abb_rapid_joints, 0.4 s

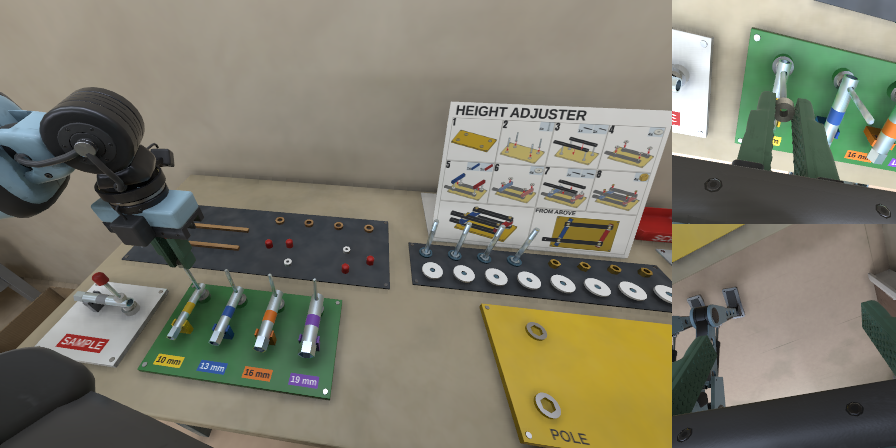R joints 58 124 -10 109 126 -98 10, 322 -500 1098, 0 0 -100, 0 -100 0, 110. L joints 135 76 -92 128 -81 96 -117, 391 344 924, 0 0 -100, 19 -98 0, 14. Torso joints 339. Base. Head 18 43. Camera 215 26 1246, 70 23 -68, 31 -95 0
T_ROB_R: MoveAbsJ [58.2,124.2,-9.9,108.9,125.6,-97.5,10.4], vmax, fine, tool0;
T_ROB_R: g_MoveTo 110.0;
T_ROB_L: MoveAbsJ [135.0,76.2,-92.5,128.1,-81.0,96.1,-116.7], vmax, fine, tool0;
T_ROB_L: g_MoveTo 14.4;
Set_torso [339.3];
Set_base [0.0,0.0,0.0];
Set_head [18.2,42.7];

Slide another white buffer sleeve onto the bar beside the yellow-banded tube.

T_ROB_L: MoveAbsJ [134.3,76.3,-92.8,128.3,-81.7,95.4,-116.8], vmax, fine, tool0;
T_ROB_L: g_MoveTo 0.1;
Set_base [-0.1,0.1,0.0];
Set_head [18.1,42.7];
